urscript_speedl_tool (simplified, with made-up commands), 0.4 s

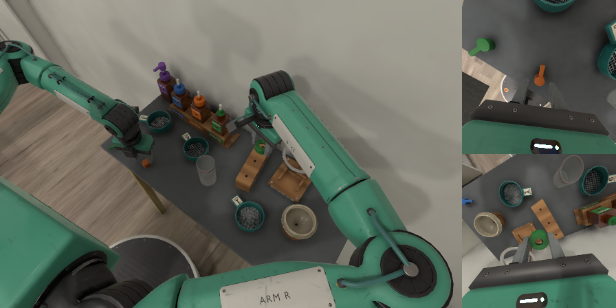R 83 615 386, 0 100 0, -63 0 78, 38. L -302 788 446, 0 100 0, 98 0 -18, 42. Base. Camera 1617, 0 86 51, 100 0 0

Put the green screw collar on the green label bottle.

right: speedl(in_tool([-0.035, 0.274, -0.021, 0.00, 0.00, -0.99]), a=5)
right: rq_move(175)
left: speedl(in_tool([0.001, -0.001, 0.000, 0.00, 0.00, 0.00]), a=5)
left: rq_move(157)
set_base([0.000, 0.000, 0.000])
